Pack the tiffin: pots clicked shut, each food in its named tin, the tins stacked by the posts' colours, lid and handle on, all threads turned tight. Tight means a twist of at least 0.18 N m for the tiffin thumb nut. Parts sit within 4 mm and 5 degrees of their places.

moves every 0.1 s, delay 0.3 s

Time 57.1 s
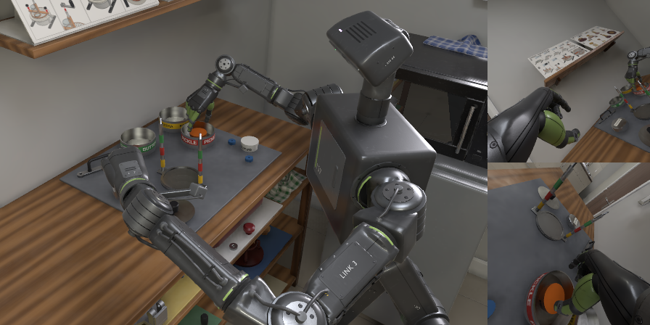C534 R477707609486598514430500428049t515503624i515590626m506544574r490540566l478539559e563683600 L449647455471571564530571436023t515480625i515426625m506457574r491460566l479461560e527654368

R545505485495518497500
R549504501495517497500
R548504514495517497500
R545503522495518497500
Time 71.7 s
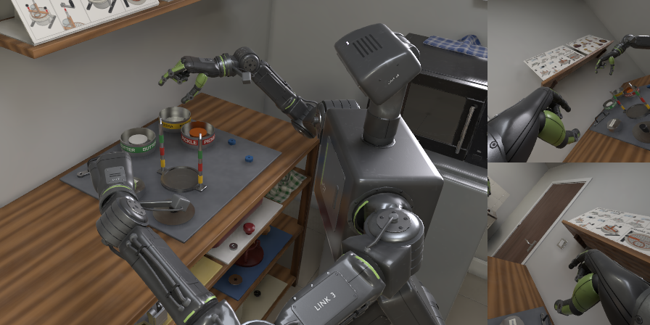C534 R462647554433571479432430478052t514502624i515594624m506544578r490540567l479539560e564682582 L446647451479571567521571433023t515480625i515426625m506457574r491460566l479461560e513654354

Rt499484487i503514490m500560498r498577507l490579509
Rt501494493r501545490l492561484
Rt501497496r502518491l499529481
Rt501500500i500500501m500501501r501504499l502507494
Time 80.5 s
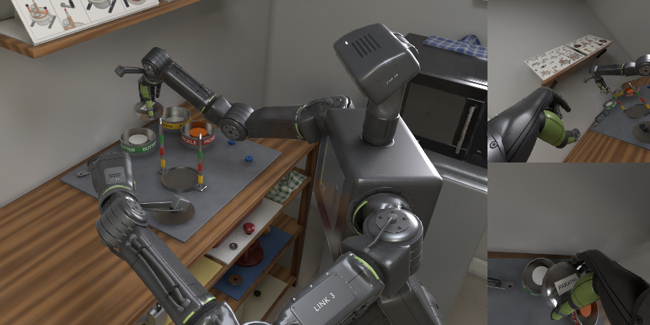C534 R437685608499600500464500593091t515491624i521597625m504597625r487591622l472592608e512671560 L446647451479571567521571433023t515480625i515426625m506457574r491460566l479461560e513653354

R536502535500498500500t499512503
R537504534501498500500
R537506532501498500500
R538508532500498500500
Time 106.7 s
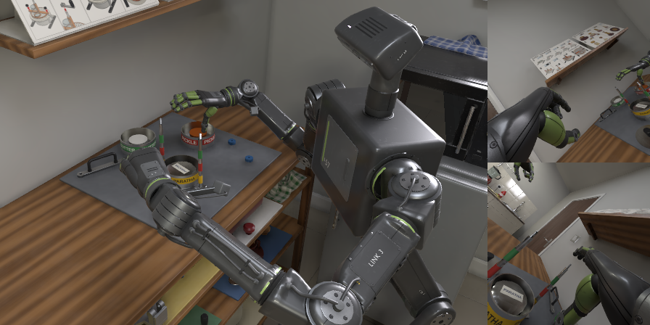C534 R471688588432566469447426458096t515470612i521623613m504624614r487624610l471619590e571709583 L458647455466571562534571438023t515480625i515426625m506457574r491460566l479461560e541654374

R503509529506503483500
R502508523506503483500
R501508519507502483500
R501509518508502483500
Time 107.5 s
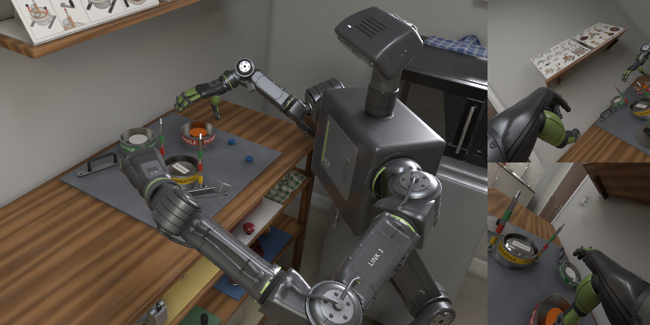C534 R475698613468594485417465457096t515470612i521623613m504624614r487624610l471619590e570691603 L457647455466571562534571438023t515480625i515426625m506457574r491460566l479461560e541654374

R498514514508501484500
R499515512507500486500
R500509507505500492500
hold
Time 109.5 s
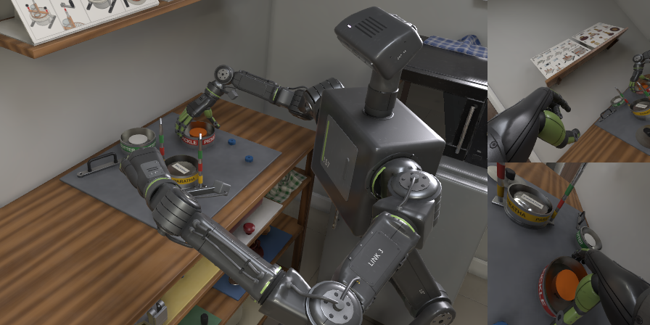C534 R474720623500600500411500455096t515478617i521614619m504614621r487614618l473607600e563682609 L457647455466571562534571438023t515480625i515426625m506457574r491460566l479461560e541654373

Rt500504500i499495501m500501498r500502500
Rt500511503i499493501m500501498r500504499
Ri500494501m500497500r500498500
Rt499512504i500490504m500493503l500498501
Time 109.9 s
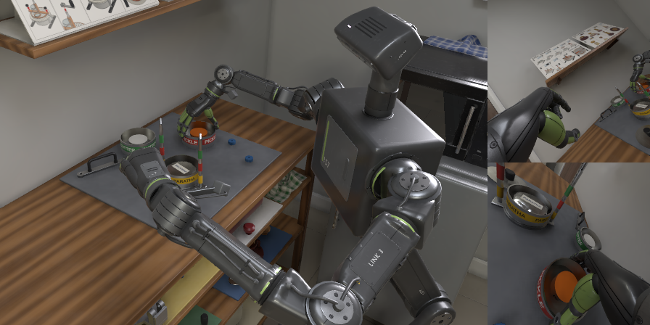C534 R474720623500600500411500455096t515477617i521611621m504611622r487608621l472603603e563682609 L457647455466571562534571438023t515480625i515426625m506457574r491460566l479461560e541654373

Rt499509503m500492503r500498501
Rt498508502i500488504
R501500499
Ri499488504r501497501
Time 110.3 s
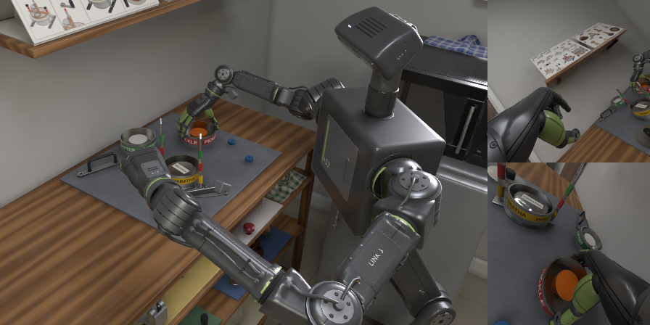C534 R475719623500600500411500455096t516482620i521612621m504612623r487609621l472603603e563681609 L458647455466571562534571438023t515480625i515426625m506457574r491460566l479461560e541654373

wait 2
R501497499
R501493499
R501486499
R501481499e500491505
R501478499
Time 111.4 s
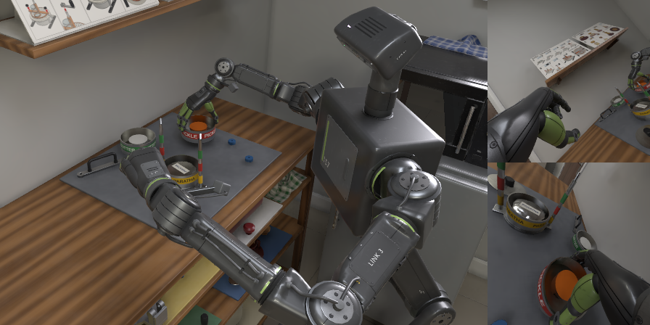C534 R475711623500600500411500455096t516482620i521612621m504611623r487608621l472603603e563678611 L458647455466571562534571438023t515480625i515426625m506457574r491460566l479461560e542654373

hold
R502496498
R503488493500498500500
R504479485500495500500
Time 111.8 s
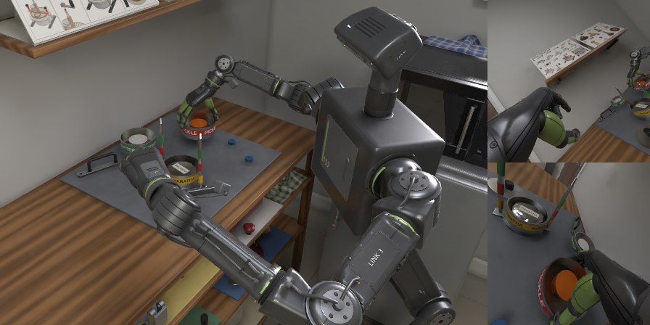C534 R474710623500600500411500455096t515482620i521611621m504611623r487608621l472603603e563678611 L457647455466571562534571438023t515480625i515426625m506457574r491460566l479461560e541654373

R505477472500492500500t497508501m501493501r501496501
R506480461500490500500
R507485454500490500500
R506489451500490501500
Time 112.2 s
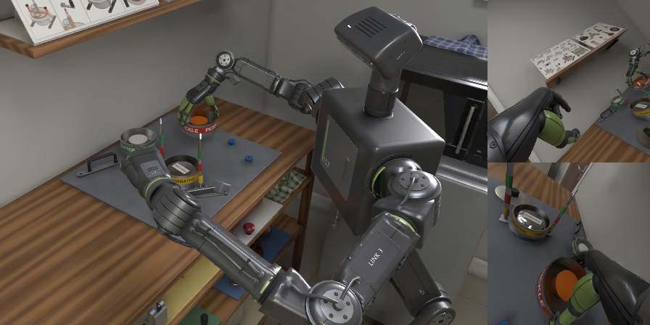C534 R476703616500600500414500449096t515482620i521611621m504611623r487608621l472603603e563677612 L457647455466571562534571438023t515480625i515426625m506457574r491460566l479461560e542654373

R504491450500490501500e499499500
R502492450500490500500e495494502
R499494453500491500500e491492503
R495495458500493500500
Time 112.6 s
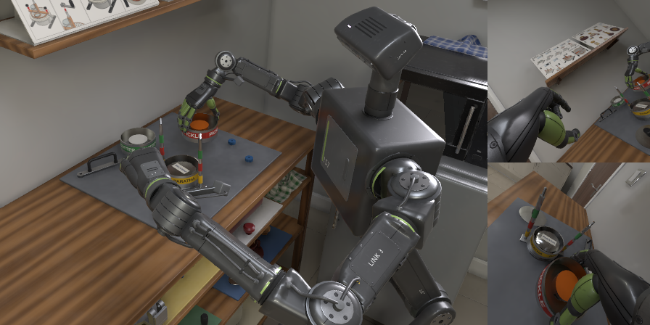C534 R477699596499600501423500436096t515482619i521611621m504611623r487608621l472603603e564678611 L457647455466571562534571438023t515480625i515426625m506457574r491460566l479461560e541654373

R492498469499495500500
R491500479499497501500
R495501490
hold
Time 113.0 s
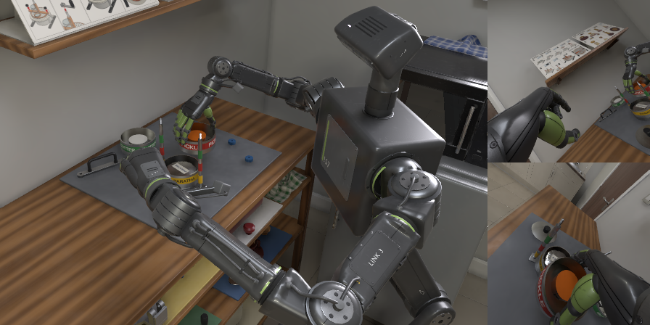C534 R475698578500600501431501428096t515482619i522611621m504611623r488608621l472603603e559674613 L457647455466571562534571438023t515480625i515426625m506457574r491460566l479461560e541654373

Rt498507502i500490503r500496501
hold
R501498498
R497499492500499500500
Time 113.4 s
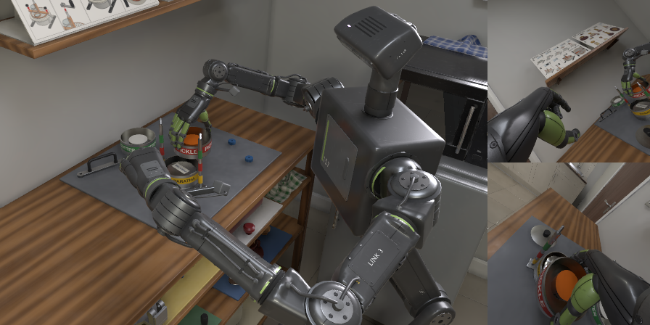C534 R474698576499600500431500427096t515482619i522611621m504611623r487607621l472603603e557673613 L457647455466571562534571438023t515480625i515426625m506457574r491460566l479461560e542653373

R492501485
R488502479
R486502475
R487501477
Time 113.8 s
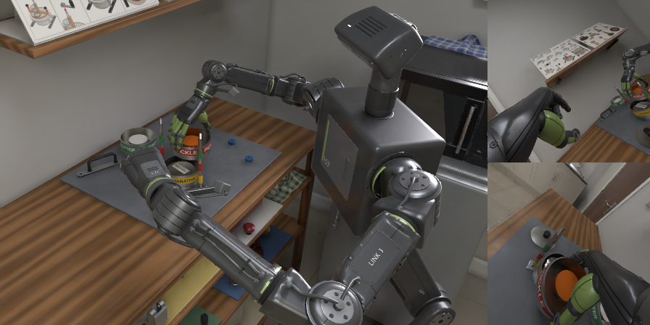C534 R471699572500600500432500427096t515481619i522610621m504611623r487607621l472603603e555671614 L457647455466571562534571438023t515480625i515426625m506457574r491460566l479461560e542653373

R490501482
R495500490
hold
R502498499
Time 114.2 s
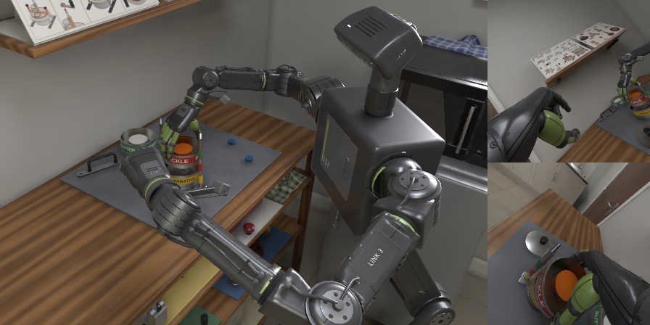C534 R466701564500600501432500427096t515481619i522610621m504611623r487607621l472603603e548663615 L457647455466571562534571438023t515480625i515426625m506457574r491460566l479461560e542653373

Rt499508502i499492503
hold
hold
R501501499500500501500
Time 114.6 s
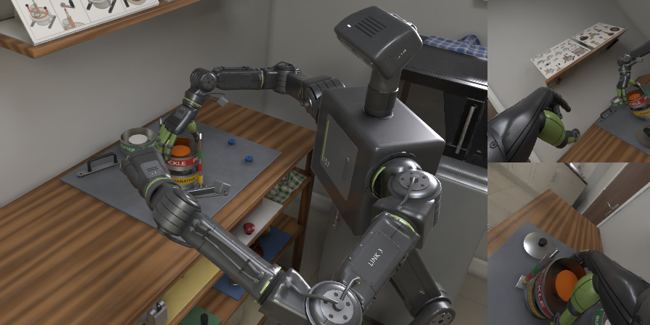C534 R465701563500600500432500427096t515481619i522611621m504611623r487607621l472603603e547662615 L458647455466571562534571438023t515480625i515426625m506457574r491460566l479461560e542653373

R501505499
R501506499500500501500
R501505499
R501504499
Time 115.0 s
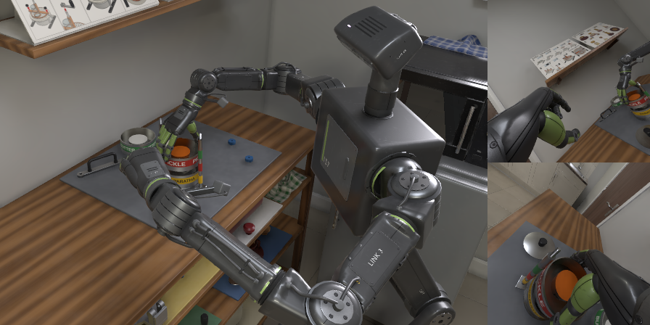C534 R465702563499600500432499427096t516481619i522611621m504611623r487607621l472603603e547663615 L457647455466571562534571438023t515480625i515426625m506457574r491460566l479461560e542653373

R501504499
hold
R502500499t502506502i499493502m500495501r501497501
Rt498502501i500498501m500498501r500499500
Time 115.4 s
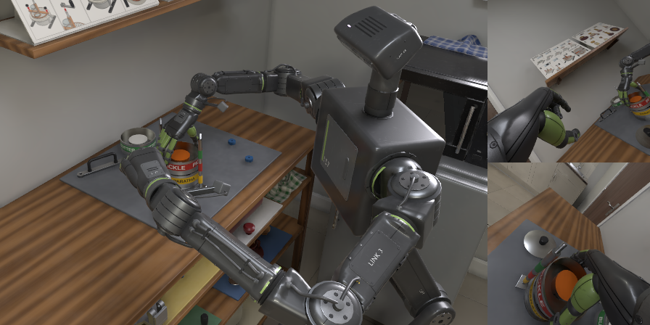C534 R465705563498600500432499427096t516481619i522611621m504611623r487607621l472603603e548664615 L457647455466571562534571438023t515480625i515426625m506457574r491460566l479461560e542653373

Rt499499499i500501499m500501499r500501499l500501499
Rt498497498i500503498m500503498r500504498l500503498
Rt500496497i500505496m500505496r500505497l500506496
Rt504490494i500510493m500510493r500514491l500511492
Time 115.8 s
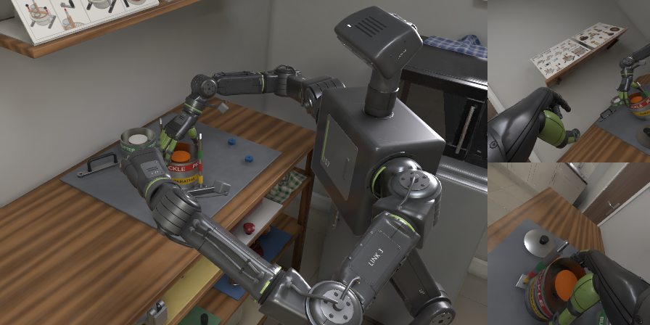C534 R465706563498600500432499427096t516480619i522612621m504611623r487608621l472603603e548664615 L457647455466571562534571438023t515480625i515426625m506457574r491460566l479461560e542653373

R501499500t497493495l500510492
Rt498497497i499505497l500509493
Rt498501500
hold
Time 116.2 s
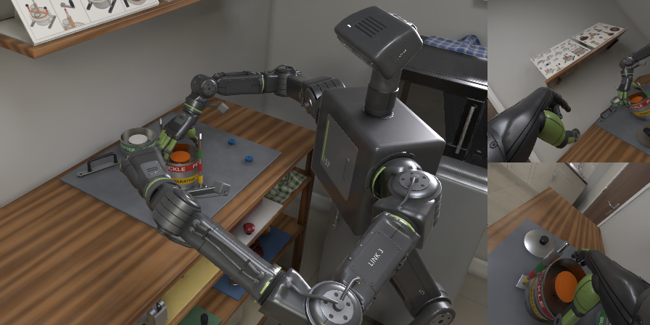C534 R465705563498600500432499427096t517471614i522621615m504620616r487620613l472613595e548664615 L457647455466571562534571438023t515480625i515426625m506457574r491460566l479461560e542653373

Ri500499500
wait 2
R502493499
R502486499
R501479499
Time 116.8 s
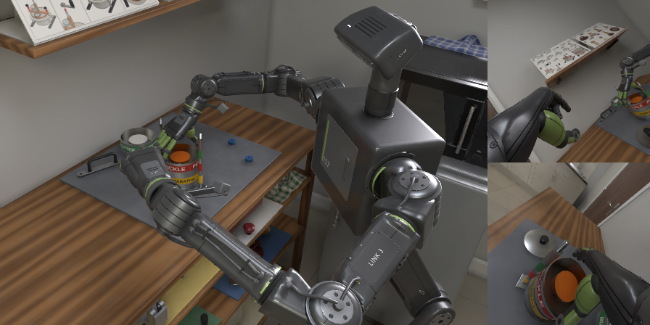C534 R465706563498600500432499427096t515472614i521621614m504622615r487622611l472618591e548664615 L457647455466571562534571438023t515480625i515426625m506457574r491460566l479461560e542653373

R501474500
R502471500
R501470500499500501500t500498499i500502499m500502499r500502499l499502498
R498471505495503505500
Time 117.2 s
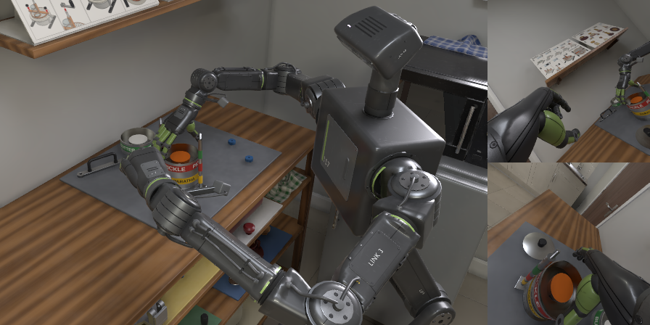C534 R465698563498600500432499427096t515472614i521621614m504622615r487622611l472618591e547662615 L457647455466571562534571438023t515480625i515426625m506457574r491460566l479461560e542653373

R495473512491506508500i500502499
R493482519489507510500
R490491522489507512500
R488499522490508513500e514531490
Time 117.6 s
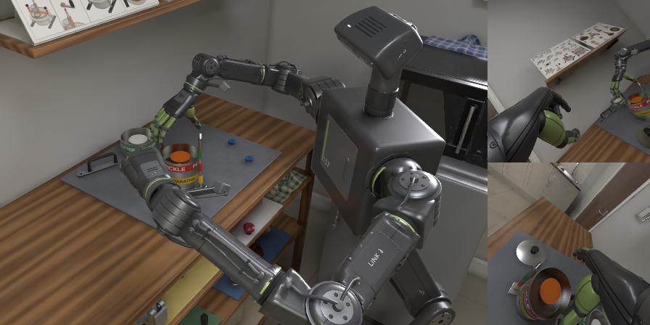C534 R463686565491599493429489430096t515470613i521623613m504624614r487624611l471620590e548665614 L457647455466571562534571438023t515480625i515426625m506457574r491460566l479461560e542653373

R487503522490509512500
R486505524491509512500
R484507525492510512500
R479511528493512511500
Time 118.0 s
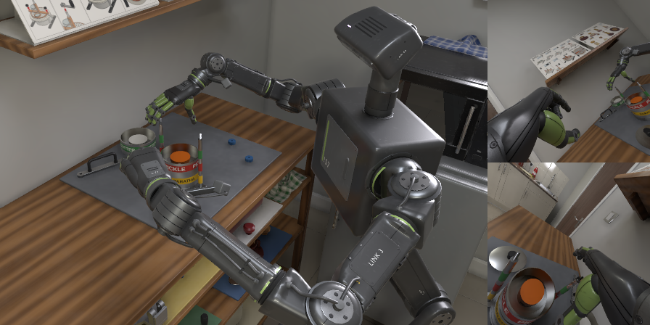C534 R457684574472594479426465443096t515470613i521623613m504624614r487624611l471620589e554679610 L457647455466571562534571438023t515480625i515426625m506457574r491460566l479461560e541654373

R474514530495513509500
R471516530500514501500
R470516527503514493500
R473513523505512489500
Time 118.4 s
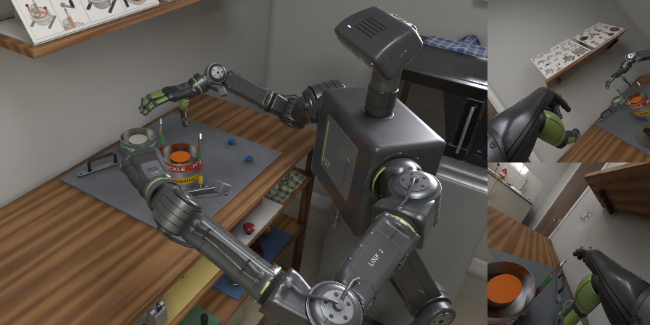C534 R447689587454585476424448461096t515470613i521623613m504624614r487624611l471620589e555689604 L458647455466571562534571438023t515480625i515426625m506457574r491460566l479461560e541654373

R476512518505510486500
R479511515505509485500
R480510514505508484500
R481510514505508484500
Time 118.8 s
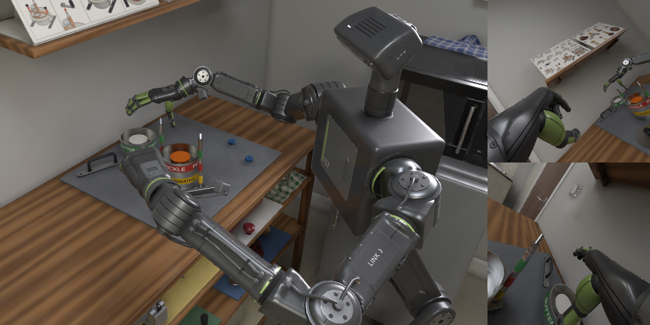C534 R434697598467594490410465474096t515470613i521623613m504624614r487624611l471620589e545681607 L457647455466571562534571438023t515480625i515426625m506457574r491460566l479461560e541654373

R482511514504508484500
R483514511503508485500
R485513508503506487500
R492507503502503492500
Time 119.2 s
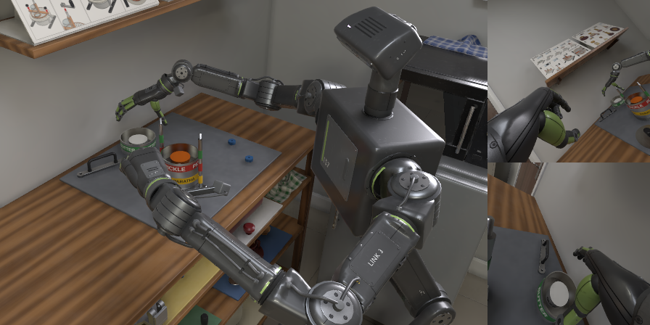C534 R427703605487599497402487482096t515470613i521623613m504624614r487624611l471620589e530672605 L457647455466571562534571438023t515480625i515426625m506457574r491460566l479461560e542654373

R498500500
hold
hold
hold
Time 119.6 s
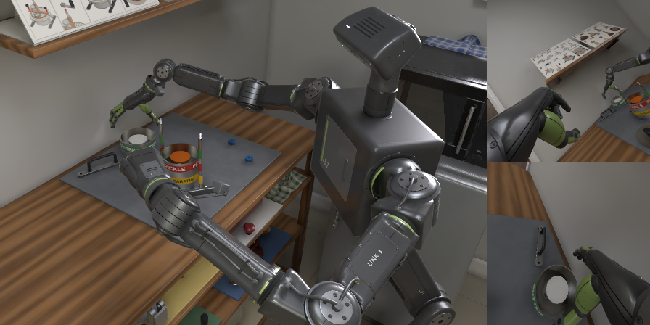C534 R423707607501600500401500488096t515470613i521623613m504624614r487624611l471620589e520670599 L457647455466571562534571438023t515480625i515426625m506457574r491460566l479461560e542654373

hold
hold
R501498498
hold
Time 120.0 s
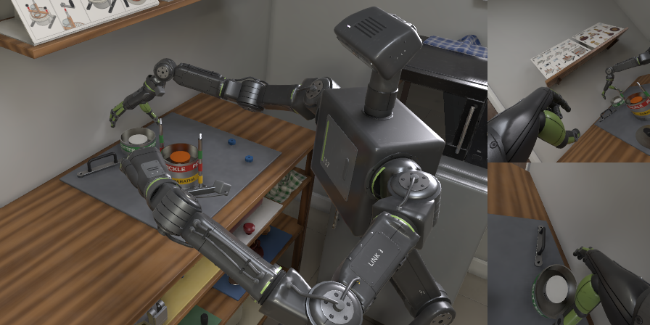C534 R423707607500600500401500488096t515470613i521623613m504624614r487624611l471620589e520670599 L457647455466571562534571438023t515480625i515426625m506457574r491460566l479461560e542654373

hold
hold
R502512500
R503525501500501500500
R503527501
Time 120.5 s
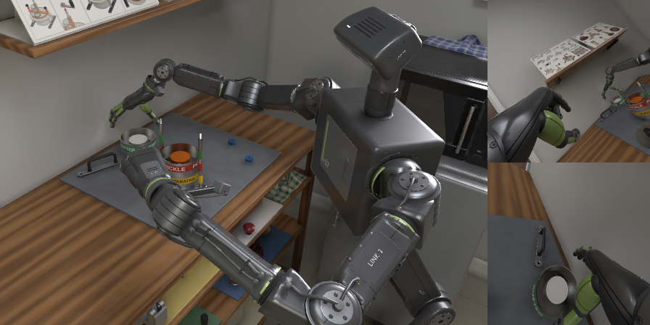C534 R423707607500600500401500488096t515470613i521623613m504624614r487624611l471620589e520670599 L457647455466571562534571438023t515480625i515426625m506457574r491460566l479461560e542654373

R502521501
R502514500
R502508499
hold
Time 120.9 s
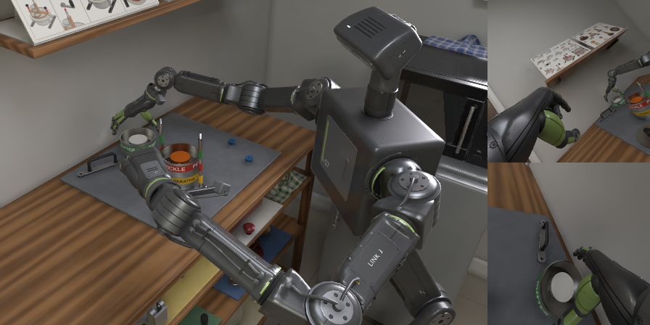C534 R423716608500600500401500488096t515470613i521623613m504624614r487624611l471620589e521674598 L457647455466571562534571438023t515480625i515426625m506457574r491460566l479461560e542654373

hold
Rt500504503i500493505m500493505r500493505l501495505
Rt500511507i500487509m500487509r500487509l501489509
Rt500512507i500487508m500487508r500487508l501489509
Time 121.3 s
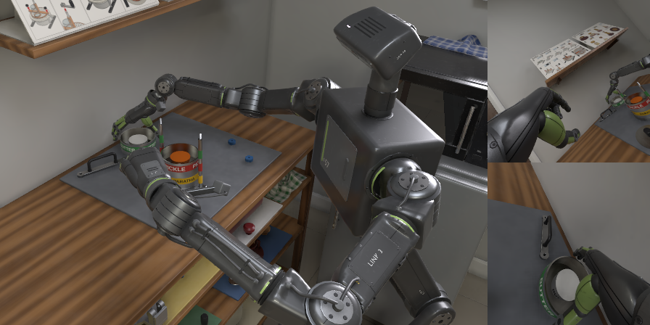C534 R423720608500600500401500488096t515470613i521623613m504624614r487624611l471620589e521675597 L457647455466571562534571438023t515480625i515426625m506457574r491460566l479461560e542654373

Ri500487507m500487506r500487507l501489508
Rt500501501i500497501m500499500r500493503
Rt500498498i500495502m500499500
Rt500505501i500493502m500499499r501500500l500499501
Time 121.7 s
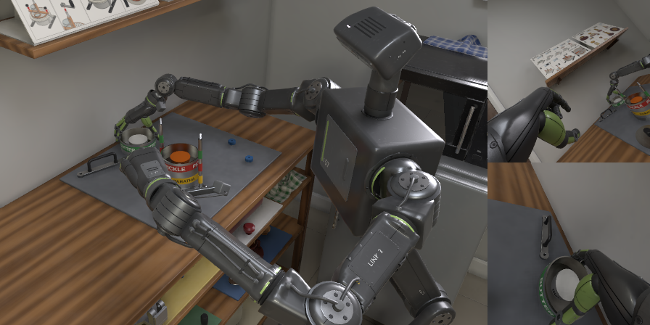C534 R423720608500600500401500488096t515478618i521613620m504613622r487612619l472609598e521675597 L457647455466571562534571438023t515480625i515426625m506457574r491460566l479461560e542654373

Rt500510503i500492503m500496501
hold
Rt500511503i499489504m500493502r500498501l500498501
Rm500491503
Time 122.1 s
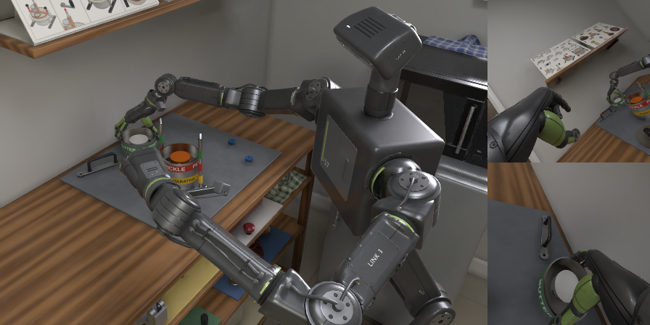C534 R423720608500600500401500488096t515479618i521611621m504611622r487608621l472605602e521675597 L457647455466571562534571438023t515480625i515426625m506457574r491460566l479461560e542654373

Ri499487505r500496501l500498501
Rt498508502
R501500499
hold
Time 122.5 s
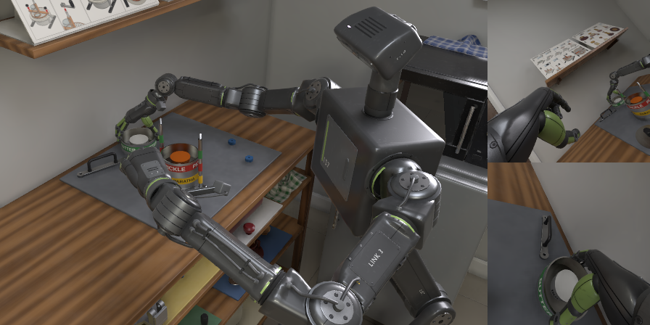C534 R423720608500600500401500488096t517482620i521612621m504611623r487608621l472603603e521675597 L458647455466571562534571438023t515480625i515426625m506457574r491460566l479461560e542654373

hold
R501497499t496509502m501493501r501498501
R501493499
R501487500
R501480500
R502477499m501492501r500496501
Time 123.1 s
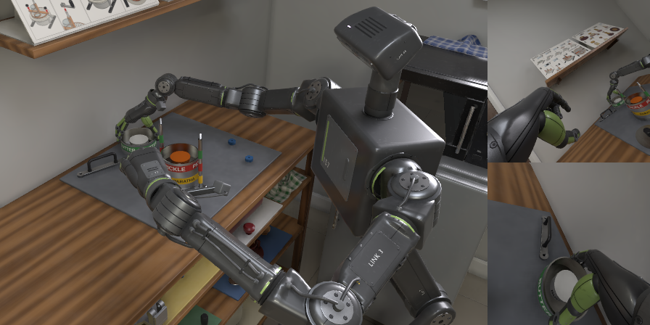C534 R423719608500600500401500488096t516482619i522612622m504611624r487608621l472602603e521675597 L457647455466571562534571438023t515480625i515426625m506457574r491460566l479461560e542654373

R502477498
R502484499
hold
hold
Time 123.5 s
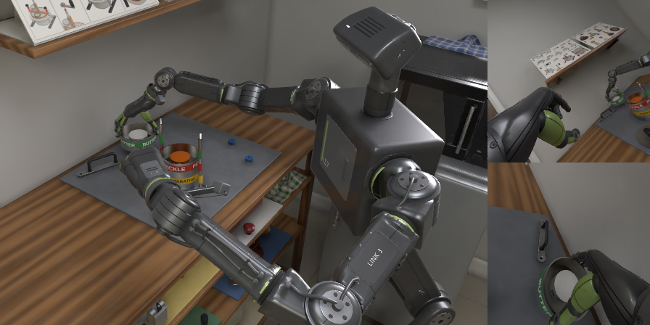C534 R423712608500600500401500488096t515482619i522612622m504611624r487608621l472602603e521672599 L457647455466571562534571438023t515480625i515426625m506457574r491460566l479461560e542654373

hold
R505485499500497500500
R512473500500494500500
R526468501500490501500
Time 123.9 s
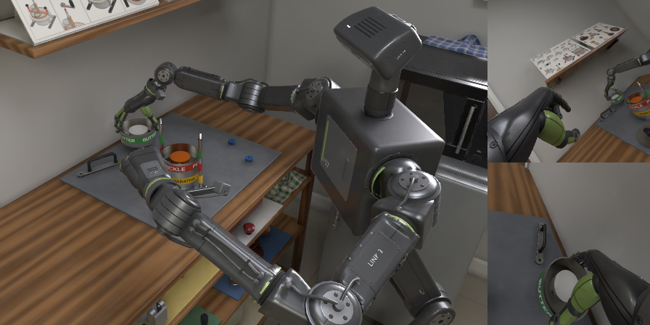C534 R423710608500600500401500488096t515482619i522612622m504611624r487608621l472602603e521671599 L457647455466571562534571438023t515480625i515426625m506457574r491460566l479461560e542654373

R540472500499487500500
R546478498499487500500
R546484496499487500500e535498517
R546488492499488500500e531511509
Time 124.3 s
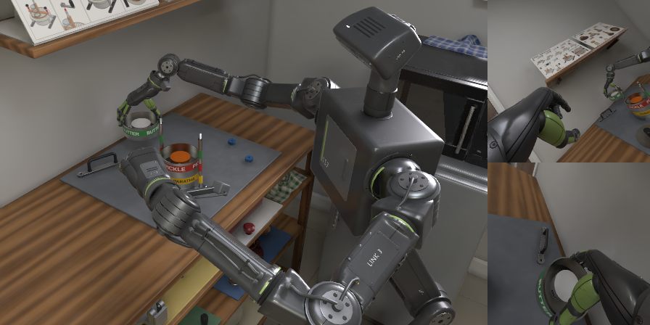C534 R433699608500600500403500475096t515482619i522612622m504611624r487608621l472602603e529667606 L457647455466571562534571438023t515480625i515426625m506457574r491460566l479461560e542654373

R547490489499489499500e530518504
R548490485499490499500
R548487481499490500500
R545485474500491499500
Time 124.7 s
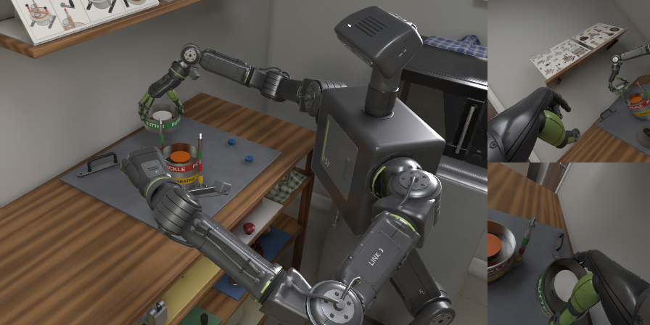C534 R450694605499600499409499460096t515482619i522612622m504611624r487608621l472602603e544670612 L458647455466571562534571438023t515480625i515426625m506457574r491460566l479461560e542654373

R538482466500492499500
R528479461499493499500
R516477459499495499500
R506480461499496499500
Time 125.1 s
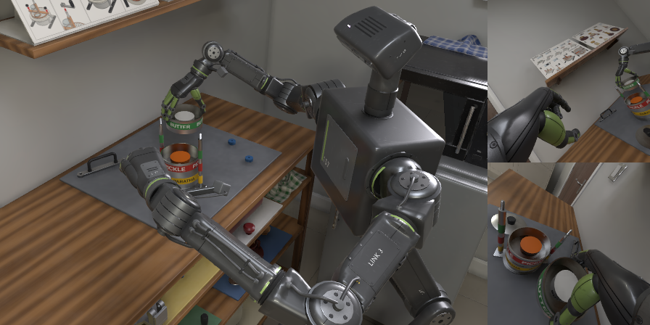C534 R469688596499600498415499447096t515482619i522612622m504611624r487608621l472602603e553678610 L458647455466571562534571438023t515480625i515426625m506457574r491460566l479461560e542654373

R500486469
R498492480499499500500i498488504r501496501
R499495490
hold
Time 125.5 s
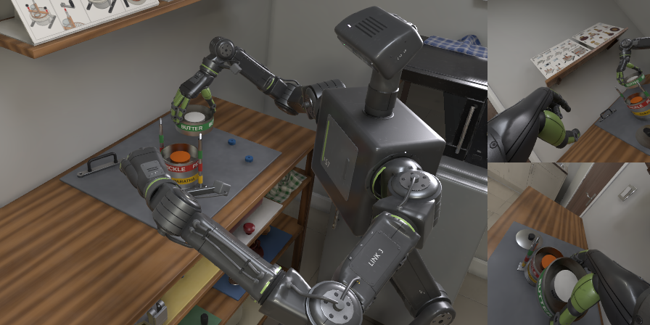C534 R474680579500600498419499441096t515482619i522612622m504611624r487608621l472602603e550675611 L457647455466571562534571438023t515480625i515426625m506457574r491460566l479461560e541654373

hold
hold
hold
R497503492
